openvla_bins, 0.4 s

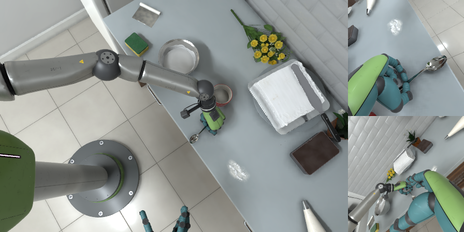R -26 267 644, -9 -92 38, 98 -1 22, 96, tips 15 -12 123, 21 106 124, 4 106 125, -13 107 122, -28 104 102. L 137 44 986, -12 24 96, -66 -74 10, 0, tips 18 -38 106, 20 -55 107, 7 -45 62, -10 -43 56, -22 -42 51. Camera 969, -2 -23 -97

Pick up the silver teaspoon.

128 128 128 128 128 128 255 128 128 128 128 128 128 128 128 128 128 128 128 128 128 128 123 127 131 120 116 115 0 128 128 128 128 128 128 128 128 128 128 128 128 128 127 128
